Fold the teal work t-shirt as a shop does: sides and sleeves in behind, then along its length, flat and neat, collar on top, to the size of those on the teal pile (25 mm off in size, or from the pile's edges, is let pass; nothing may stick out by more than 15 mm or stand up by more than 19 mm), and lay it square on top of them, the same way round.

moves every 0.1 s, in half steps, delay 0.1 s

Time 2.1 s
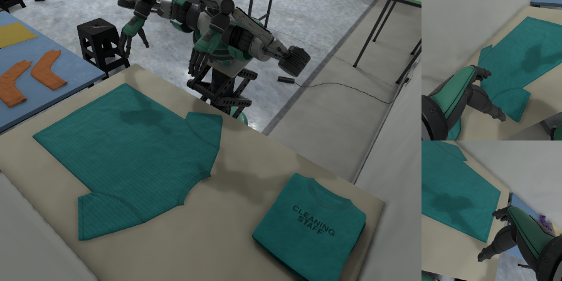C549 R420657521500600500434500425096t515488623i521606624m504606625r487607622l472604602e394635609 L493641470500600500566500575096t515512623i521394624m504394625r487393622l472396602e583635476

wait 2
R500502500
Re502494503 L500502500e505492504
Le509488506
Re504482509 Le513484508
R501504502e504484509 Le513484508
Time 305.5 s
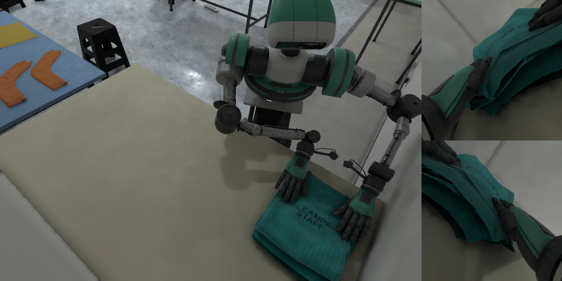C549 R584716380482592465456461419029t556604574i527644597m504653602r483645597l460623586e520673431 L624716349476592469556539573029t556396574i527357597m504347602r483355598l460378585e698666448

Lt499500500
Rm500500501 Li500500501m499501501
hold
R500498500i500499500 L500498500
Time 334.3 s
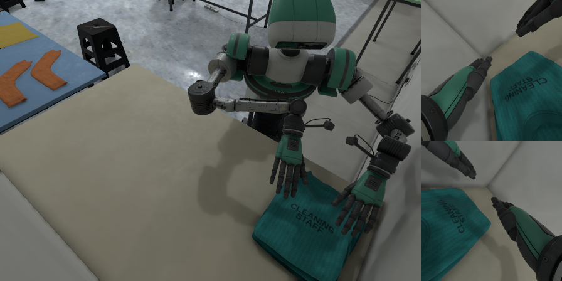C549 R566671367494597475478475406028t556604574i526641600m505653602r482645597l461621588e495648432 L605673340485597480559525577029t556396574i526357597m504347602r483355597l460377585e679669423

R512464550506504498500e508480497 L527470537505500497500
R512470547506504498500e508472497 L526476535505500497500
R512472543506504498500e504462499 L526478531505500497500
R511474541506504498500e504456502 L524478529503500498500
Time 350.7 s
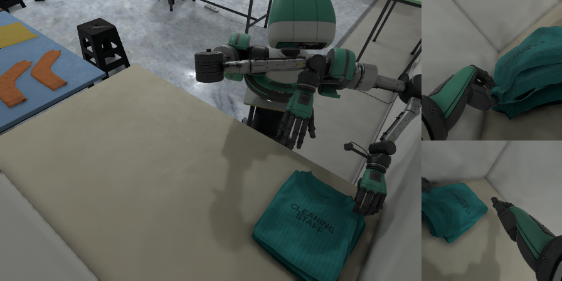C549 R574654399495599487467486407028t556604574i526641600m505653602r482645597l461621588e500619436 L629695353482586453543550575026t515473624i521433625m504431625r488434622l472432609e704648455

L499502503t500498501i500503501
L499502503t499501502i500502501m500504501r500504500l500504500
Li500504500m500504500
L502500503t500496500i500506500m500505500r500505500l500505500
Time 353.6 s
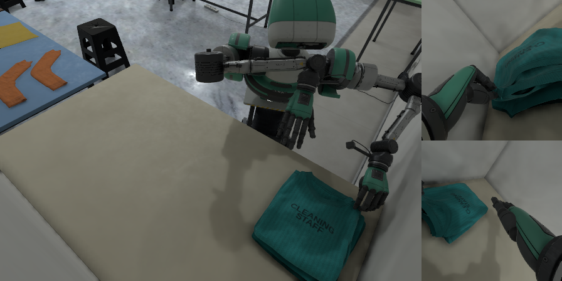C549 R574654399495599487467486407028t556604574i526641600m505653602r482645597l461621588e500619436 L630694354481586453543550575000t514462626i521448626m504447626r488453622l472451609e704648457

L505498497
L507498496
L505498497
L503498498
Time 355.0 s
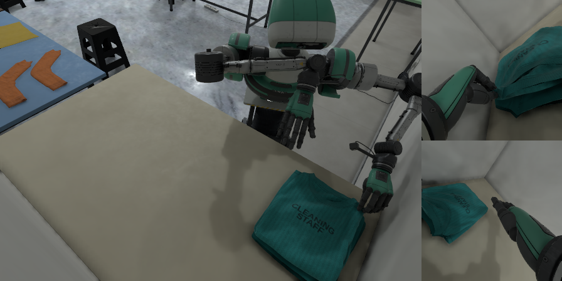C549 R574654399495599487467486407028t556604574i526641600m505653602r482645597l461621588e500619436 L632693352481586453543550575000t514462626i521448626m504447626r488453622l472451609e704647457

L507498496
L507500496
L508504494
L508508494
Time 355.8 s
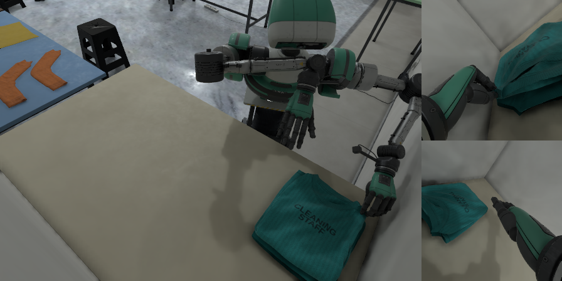C549 R574654399495599487467486407028t556604574i526641600m505653602r482645597l461621588e500619436 L635696350481586453543550575000t514462626i521448626m504447626r488453622l472451609e704648457

L503508501
L503506501
L503504501
L500502500
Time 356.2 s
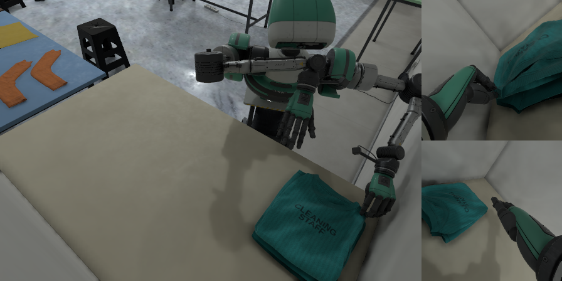C549 R574654399495599487467486407028t556604574i526641600m505653602r482645597l461621588e500619436 L635697350481586453543550575000t514462626i521448626m504448626r488453622l472451609e704648456

hold
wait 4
L499498498t504465484i498520491m500509495r499499500l500499500
L496496498t503477491i499512495m500506497r499497500l500497500
L496494498t501496497i500496500m500496499r500494499l500492500
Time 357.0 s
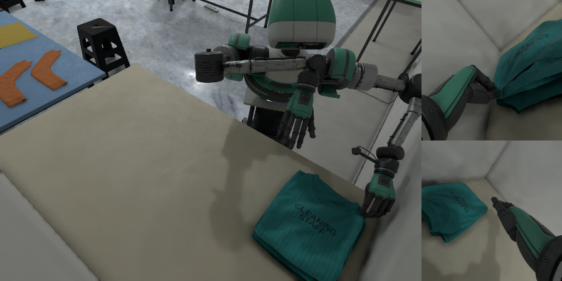C549 R574654399495599487467486407028t556604574i526641600m505653602r482645597l461621588e500619436 L635697350481586453543550575000t515462626i522447626m503448626r487452622l472451609e704648456

L497494499499500498500t500497499i499499500m501499500r500495500l500495500
L497494499t500503499i499495499m501494500r500491500l500492500
L497494499t500502499i500498498m500498499r500495500l500496500
L497494499t500507499i500490498m500492499r500492500l501494500
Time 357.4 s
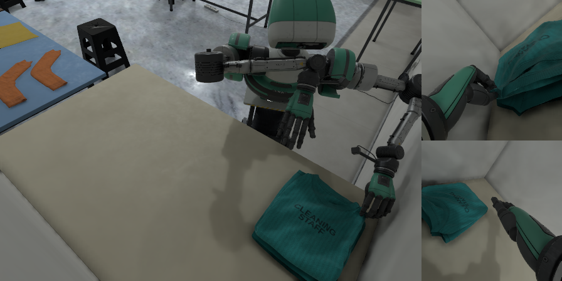C549 R574654399495599487467486407028t556604574i526641600m505653602r482645597l461621588e500619436 L634696350482586453543550575005t515463625i521443626m504443626r487444622l472443609e704648456

L497494499t501513499i500487498m500489500r500491500l501492500
L497494502t500514499i500489500m500489500r500491500l499488500
L499494506t500508500r500491500l499490500
L504496509502500499500t500502501i500499501m500497500l500494500
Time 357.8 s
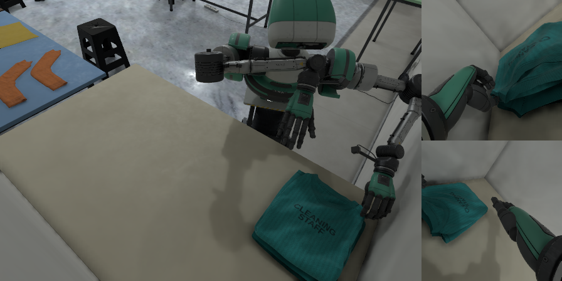C549 R574654399495599487467486407028t556604574i526641600m505653602r482645597l461621588e500619436 L634695350482586453543550575026t515474624i521432624m504433625r487436621l473434609e704648456

L507496514
L512496521503500501500
L515496526503502501500
L516496528503502501500
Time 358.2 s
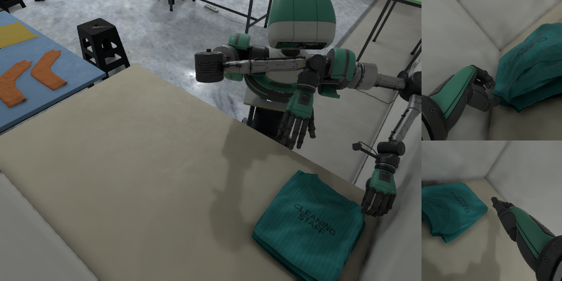C549 R574654399495599487467486407028t556604574i526641600m505653602r482645597l461621588e500619436 L636694353482587454543549576030t515476625i521431625m504431625r487430622l473428609e705647459

L515496526504502499500e507500529
L511494524506504498500
L507488522506504498500
L503484522508504497500
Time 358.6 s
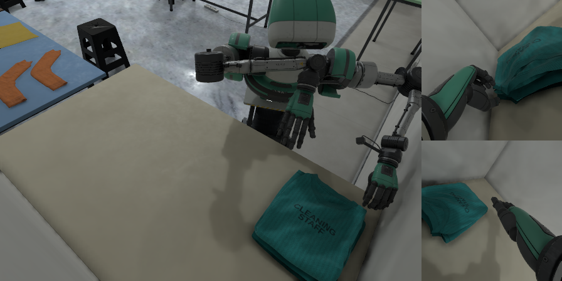C549 R574654399495599487467486407028t556604574i526641600m505653602r482645597l461621588e500619436 L638693359481589458545546576030t515476625i521431625m504431625r487430622l473428609e706646465

L496476522509506496500
L490472521511508495500
L488470518511508495500
L486470514509506496500
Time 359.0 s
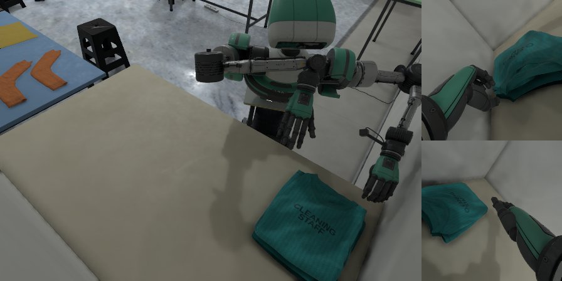C549 R574654399495599487467486407028t556604574i526641600m505653602r482645597l461621588e500619436 L637688364482592465550539577030t515476625i521431625m504431625r487430622l473428609e706644468

L485470510508504497500
L483470507508504497500
L482472502505504497500
L481472501505504497500
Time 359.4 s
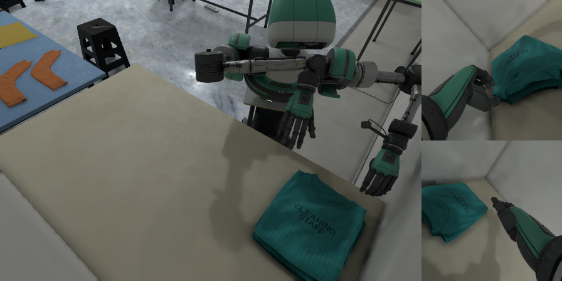C549 R574654399495599487467486407028t556604574i526641600m505653602r482645597l461621588e500619436 L634682366483594471554533578030t515476625i521431625m504431625r487430622l473428609e706644466

L483474499506504498500
L490482499
hold
hold
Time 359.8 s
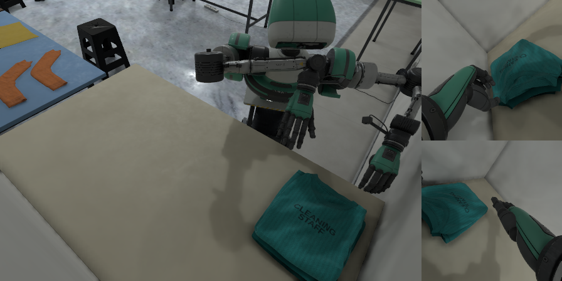C549 R574654399495599487467486407028t556604574i526641600m505653602r482645597l461621588e500619436 L631677366484595474556530577030t515476625i521431625m504431625r487430622l473428609e705644462

hold
Rt503498501i500501499l500499500
Rt518481511i499493507m500494506r500498502
Rt521453529i497484514m499483514r502489511l501500500
Rt501425543i496474519m499467520r503478518l504496504
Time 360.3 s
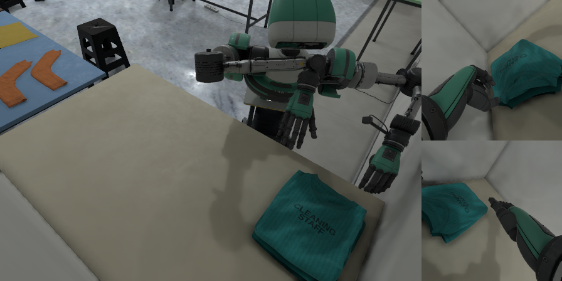C549 R574654399495599487467486407034t566595580i526638604m505650605r482644599l461618591e500619436 L631677366484595474556531577030t515476625i521431625m504431625r487430622l473428609e705644463

Rt458410540i496474516m499466515r504474518l508491508
Rt444427523m500471510r503474513l509488510
Ri499489505m500484504r502482507
Rt476480497l503495504
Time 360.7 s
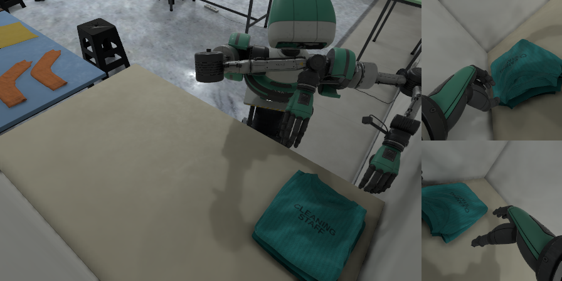C549 R574654399495599487467486407095t531500626i521610622m504611624r487613619l470608600e500619436 L631677366484595474556531577030t515476625i521431625m504431625r487430622l473428609e705644463

Rt489492497
hold
R502504499t498501500i500497501m500497500r500497500l501499501
R504510499497496502500e501490504
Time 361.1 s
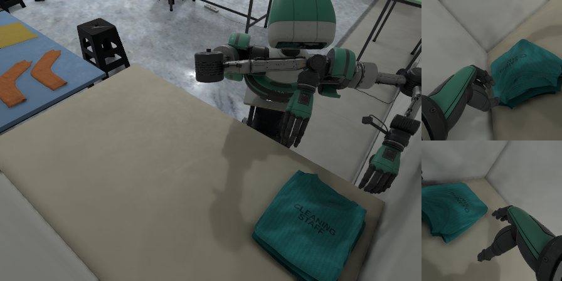C549 R574654399495599487467486407096t515488623i521606624m504607626r487607621l472603603e500619436 L631677366484595474556531577030t515476625i521431625m504431625r487430622l473428609e705644463

R510516501494494502500t500504502i500496502m500495500r500495500l500498501e502486506
R510518501494494502500e502486506
R512522499492492503500t500505501i500495501m500496500r500495500l500498501e505488504
R512522499491492504500t500505501i500499500m500501500l500498501e507480507
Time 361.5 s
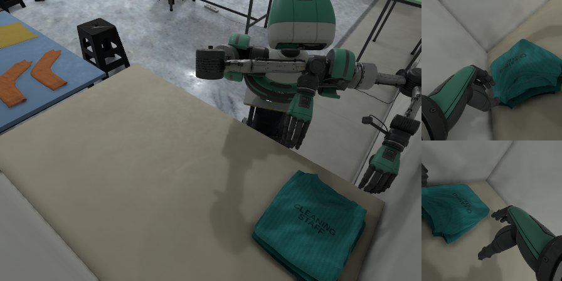C549 R576658398494598483471482406094t515492624i521600626m504601626r487602621l472601604e500617437 L631677366484595474556530577030t515476625i521431625m504431625r487430622l473428609e705645462

R512526499489490502500t500512502i500498500m500499500r500497500l500497502e507482507
R513530498489490502500t500503500i500503499m500496500r500497500l500501500
R515528497489490502500t500502499i500498498m500496500r500495500l500497502
R515532497489488502500i500499498m500496500
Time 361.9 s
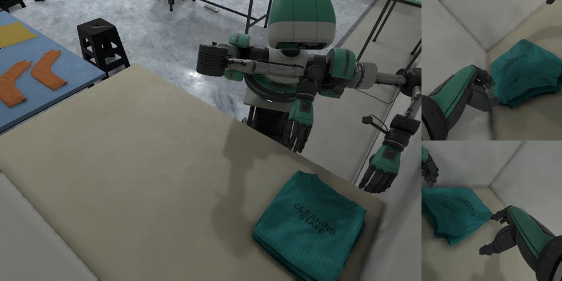C549 R579664398494596474479474406082t515500626i521594627m504599626r487597621l472600605e502614438 L631677366484595474556531577030t515476625i521431625m504431625r487430622l473428609e705644463

R515532497487488502500t500501499i500497498m500496500r500494500l500496502
R513532498487488502500t500504500i500500499m500496500l500498501
R515532497487486502500t500505500i500496500m500495500r500495500l501498501
R515532497487486502500t500505500i500496500m500495500l501496502
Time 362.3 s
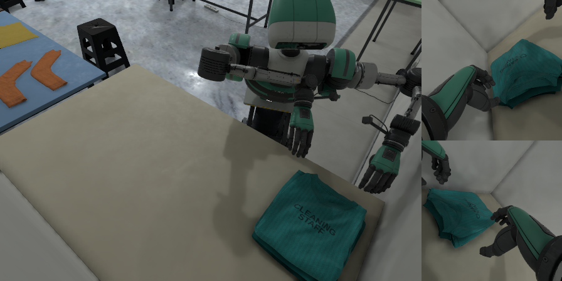C549 R582671397495594465488465407077t515501624i521592625m504594626r487591621l472596607e503617436 L631677366484595474556531577030t515476625i521431625m504431625r487430622l473428609e705644463

R514532496487486502500t500505500i500496500m500495500r500495500e508506494
R514530496488486501500t500505500i500496500m500495500l500496501e509504496
R514528496488486501500t500505500i500496500m500495500r500495500l500495501
R513526494486486500500t500504500i500495500m500495500l500494501
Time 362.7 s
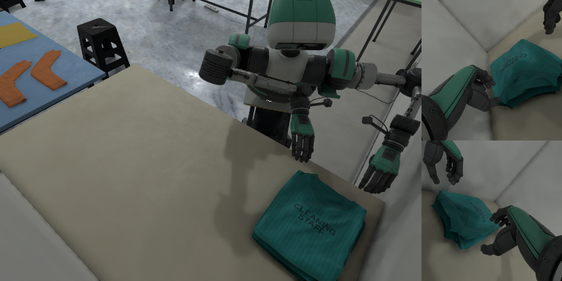C549 R585677395498590457497457410067t515507624i521588625m504589626r487586621l473591608e505618435 L631677366484595474556530577030t515476625i521431625m504431625r487430622l473428609e705645462

R512526492486486500500t500504500i500496500m500495500r500495500l500493501
R510524493487486499500t500504500i500495500m500495500l500495500
R510522493487484499500t500504500i500495500m500495500r500495500l500495500
R509520492484484498500t500504500i500495500m500495500l500496500
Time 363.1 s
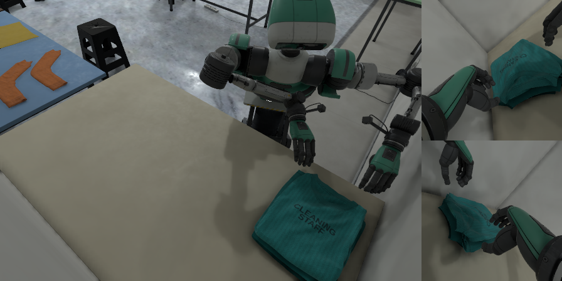C549 R588683393504585447507447415054t515512624i521581626m504582626r487581621l473583609e506621433 L631677366484595474556531577030t515476625i521431625m504431625r487430622l473428609e705645463

R509518492486484497500t500504500i500495500m500495500r500495500l500495500
R509518492489484498500t500504500i500496500m500495500
R508516490490486499500t500504500i500495500m500494500r500495500l500496500e492522496
R506514491492490498500t500504500i500496500l500497500e487528494
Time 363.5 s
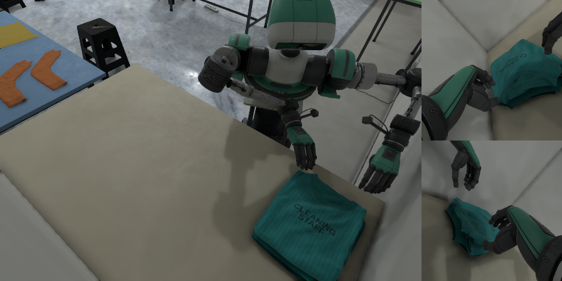C549 R590687391512579440516439422044t515517624i521575626m504575626r487576621l473577609e505623433 L631677366484595474556531577030t515476625i521431625m504431625r487430622l473428609e705645463

R504514495493492497500t500504500i500497500r500497500l500497500e489530495
R502512496t500502500e492528496
R502512496t500508499i500495499m500497499e489528495
R502510496t500501500i500499500m500499500e495526496
